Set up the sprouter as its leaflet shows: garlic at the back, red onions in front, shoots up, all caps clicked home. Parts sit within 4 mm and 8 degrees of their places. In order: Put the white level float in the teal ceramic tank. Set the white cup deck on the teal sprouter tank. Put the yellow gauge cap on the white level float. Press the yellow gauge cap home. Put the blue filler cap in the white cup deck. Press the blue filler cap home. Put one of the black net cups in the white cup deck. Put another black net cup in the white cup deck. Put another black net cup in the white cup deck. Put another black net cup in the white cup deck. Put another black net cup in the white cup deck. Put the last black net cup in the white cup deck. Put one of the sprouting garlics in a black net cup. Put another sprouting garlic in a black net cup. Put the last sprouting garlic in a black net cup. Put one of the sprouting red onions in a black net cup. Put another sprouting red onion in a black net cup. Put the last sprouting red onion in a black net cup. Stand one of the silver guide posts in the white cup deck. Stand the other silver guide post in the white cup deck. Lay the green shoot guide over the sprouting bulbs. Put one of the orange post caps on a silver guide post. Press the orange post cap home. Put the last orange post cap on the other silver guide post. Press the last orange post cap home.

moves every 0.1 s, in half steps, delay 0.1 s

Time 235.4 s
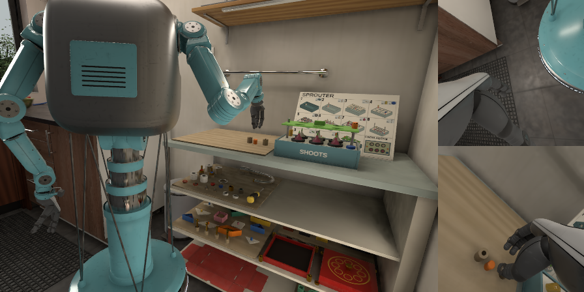C513 R547538520500600500554500584027t515525624i524567626m507568625e507511436 L332640451488583445509446417096t515512623i521394624m504394625e328519437

hold
hold
hold
R502518502
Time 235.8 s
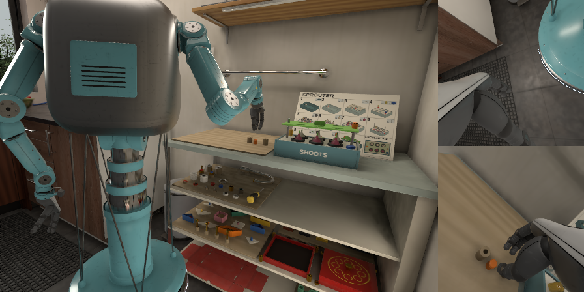C513 R547539519500600500554500584027t515525624i524567626m507568625e506511436 L332640451488583445509446417096t515512623i521394624m504394625e328519437

R503538503500500502500
R502552502
R502556502t500502500i500495499m500497500
R500552500t500504500i500493499m500495500
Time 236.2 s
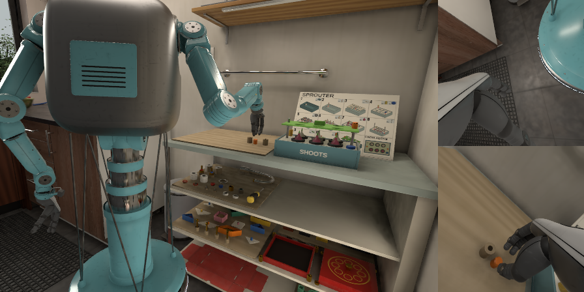C513 R548547520499600500554500584027t515525624i524567626m507568625e504513436 L332640451488583445509446417096t515512623i521394624m504394625e328519437

R500538500i500494500m500495500
R500520500t500503500i500496500m500495500
Rt500503500i500495500m500495500
Rt500503500i500495500m500495500
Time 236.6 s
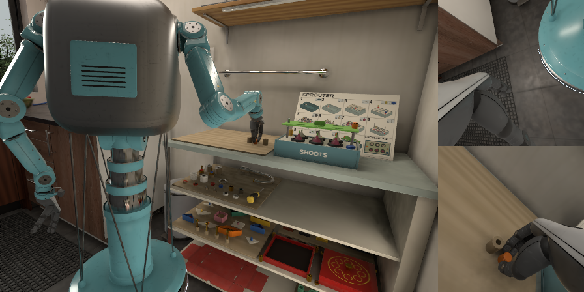C513 R548554520500600500554500584016t516529624i524560625m507561625e501514437 L332640451488583445509446417096t515512623i521394624m504394625e328519437

Rt500501500i500495500m500495500
Ri499499500m500499500
Rt500506499i499498499m500499499
Rt501511497i499497498m499497498
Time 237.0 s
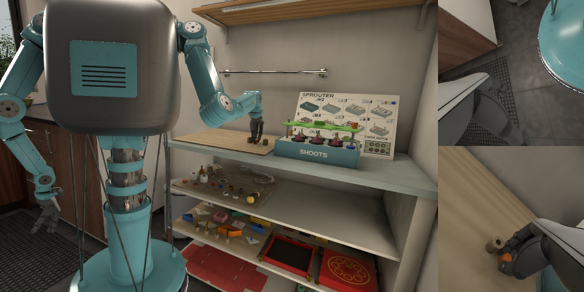C513 R548554520500600500554500584014t515529624i524557626m507558626e501514437 L332640451488583445509446417096t515512623i521394624m504394625e328519437

R500490500t501511497i499496498
R502468500500498500500t501511497i499494498m500495498
R512446489500494500500
R527430475500486500500
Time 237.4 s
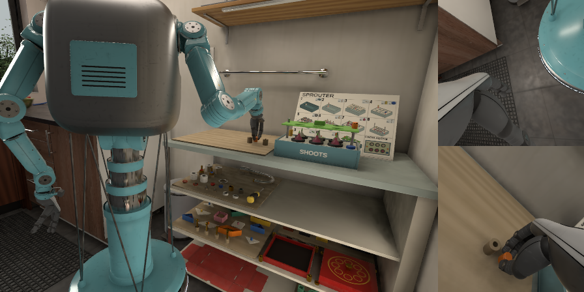C513 R548549520500600500553500585011t516532624i524557625m506558625e502514436 L332640451488583445509446417096t515512623i521394624m504394625e328519437

R543424462500478500500
R555424453500472500500
R560424448500470500500
R560424446500470500500e543444480
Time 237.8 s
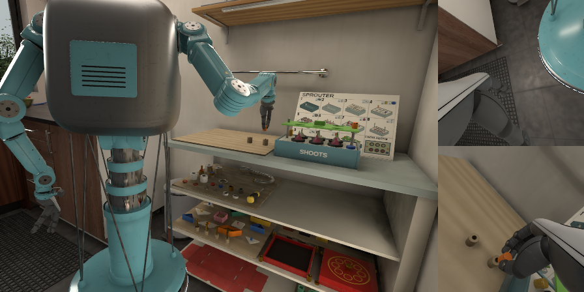C513 R558534511500600500538500592011t516532624i524557625m507558625e512503430 L332640451488583445509446417096t515512623i521394624m504394625e328519437

R560424448500470500500e541450491
R560424448498470500500e542450495
R558432448498470500500
R555446451500472500500
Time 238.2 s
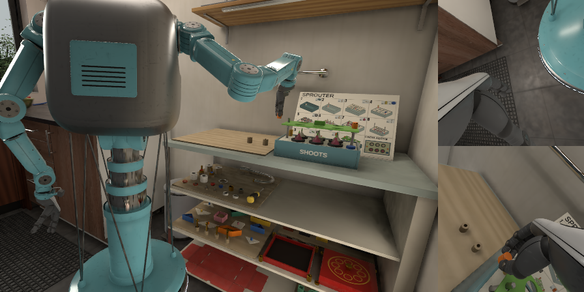C513 R570518500500600500517500599011t516532624i524557625m507558625e521492427 L332641451488583445509446417096t515512623i521394624m504394625e328519437

R543474464500478500500
R524508480
R509524494500496500500
R500516498500500500500
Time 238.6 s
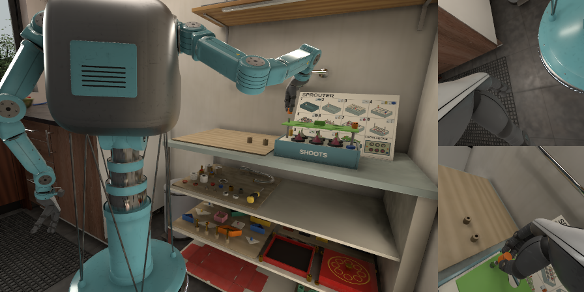C513 R578514493500600500504500600011t516532624i524557625m507558625e526486428 L332640451488583445509446417096t515512623i521394624m504394625e328519437

hold
R500500500
hold
hold
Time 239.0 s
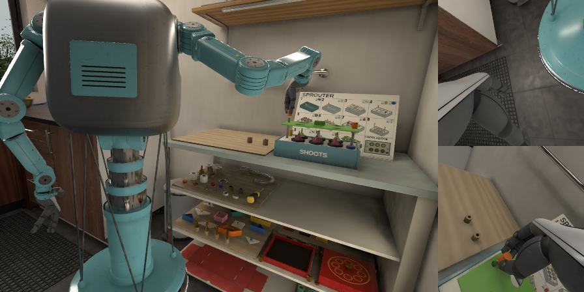C513 R578516493500600500504500600011t516532624i524557625m507558625e526487428 L332640451488583445509446417096t515512623i521394624m504394625e328519437

hold
hold
hold
hold
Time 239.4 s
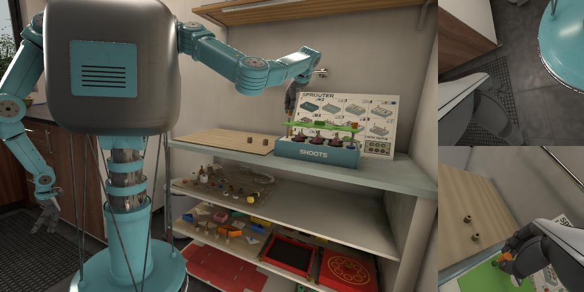C513 R578516493500600500504500600011t516532624i524557625m507558625e526487428 L332640451488583445509446417096t515512623i521394624m504394625e328519437

R498502500
R498506498
R500510498
R500512498
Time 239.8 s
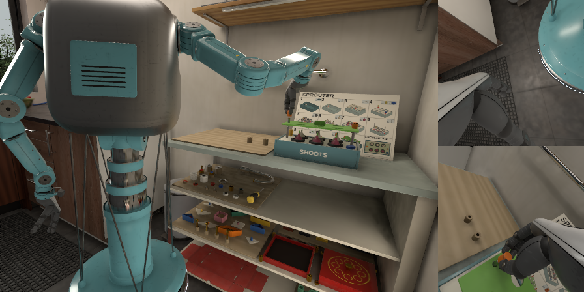C513 R577516493500600500504500600011t516532624i524557625m507558625e525487428 L332640451488583445509446417096t515512623i521394624m504394625e328519437

R500512500
R500512500
R500512500
R500512498
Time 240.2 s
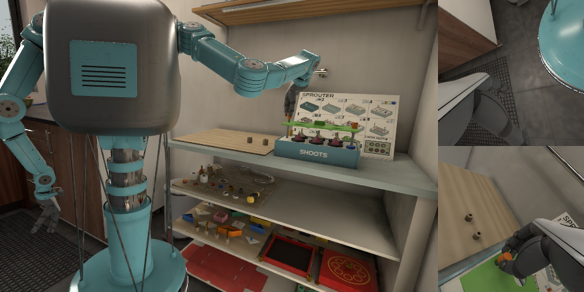C513 R577519493500600500504500600011t516532624i524557625m507558625e525488428 L332640451488583445509446417096t515512623i521394624m504394625e328519437

R500510500
R500510500
R500512500
R500512500
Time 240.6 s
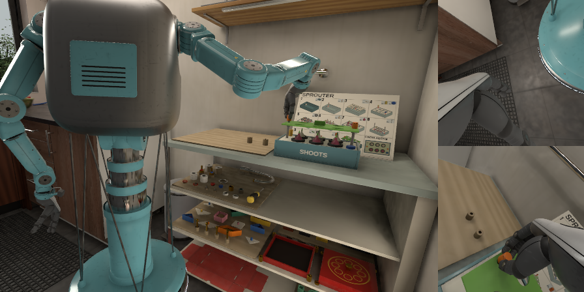C513 R577521493500600500504500600011t516532624i524557625m507558625e524489428 L332640451488583445509446417096t515512623i521394624m504394625e328519437

R500508500
hold
hold
Rt500505499i499497499m500497499
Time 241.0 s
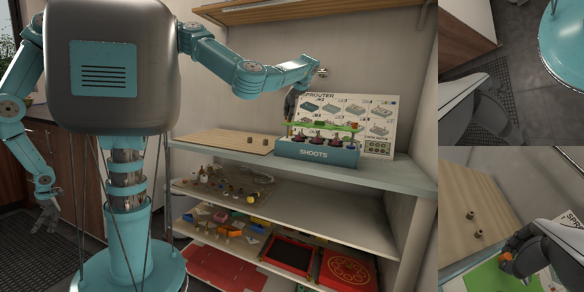C513 R577522493500600500504500600011t516532624i524557625m507558625e524490429 L332641451488583445509446417096t515512623i521394624m504394625e328519437

Rt499500500i500499500m500499500
Rt500499500i500501500m500501500
Rt500499500i500502500m500502500
Rt500498500i500503500m500503500
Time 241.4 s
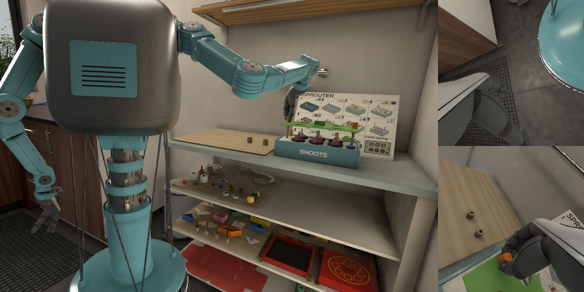C513 R577522493500600500504500600014t515530624i524558626m507559625e524490429 L332641451488583445509446417096t515512623i521394624m504394625e328519437

R500502500t500498500i500503500m500503500
Rt500495500i500508500m500507500
Rt500498500
hold
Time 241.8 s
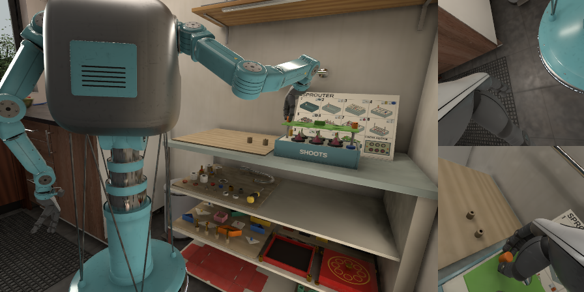C513 R577523493500600500504500600023t515526624i524564626m507565625e524490429 L332640451488583445509446417096t515512623i521394624m504394625e328519437

Rt500501500
R500490500
R500472502
R500466510
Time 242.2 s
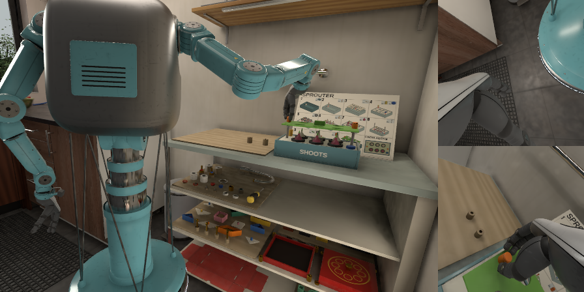C513 R577521493500600500504500600025t515527624i524567626m507567625e524490428 L332640451488583445509446417096t515512623i521394624m504394625e328519437

R500480527
R502496528
R502508520
R499514506
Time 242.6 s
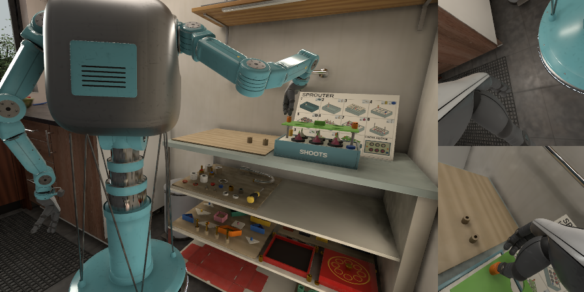C513 R578518498500600500504500600025t515527624i524567626m507567625e527488430 L332640451488583445509446417096t515512623i521394624m504394625e328519437

R500510502
R502512500
R502514500
R500516498
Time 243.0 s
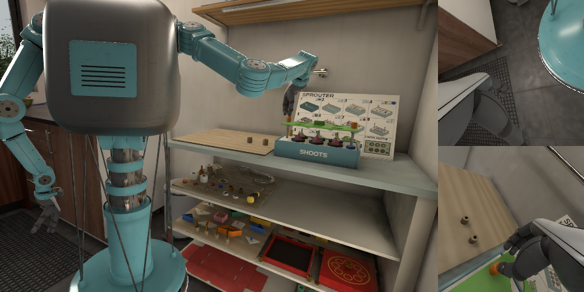C513 R578518498500600500504500600024t515528624i524567626m507567625e527488431 L332641451488583445509446417096t515512623i521394624m504394625e328519437

R502518498t499498501
R502520498
R502524498
R502526498t500497501
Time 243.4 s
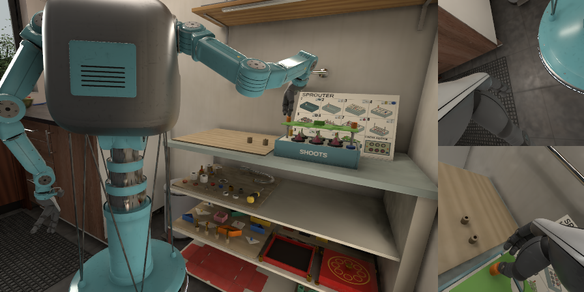C513 R577518498500600500504500600024t515528624i524567626m507567625e527488431 L332641451488583445509446417096t515512623i521394624m504394625e328519437

R502528498
hold
R503528495t500496501
hold
